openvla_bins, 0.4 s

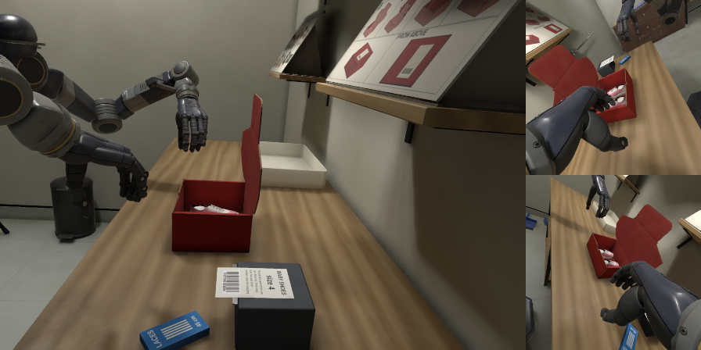R -252 40 561, -5 88 48, 57 -37 74, 54, tips 15 12 124, 21 81 126, 5 81 125, -12 82 122, -27 84 110. L -219 -82 962, -9 99 11, -43 -14 89, 69, tips 15 -5 124, 21 -89 126, 4 -89 125, -12 -89 122, -27 -88 110. Base. Camera 1193, 9 -95 -30

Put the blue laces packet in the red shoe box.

128 128 129 128 128 128 143 128 128 128 128 128 128 128 128 128 128 128 128 128 128 128 128 128 129 128 128 128 184 128 128 128 128 128 128 128 128 128 128 128 128 128 128 128 108 166 103
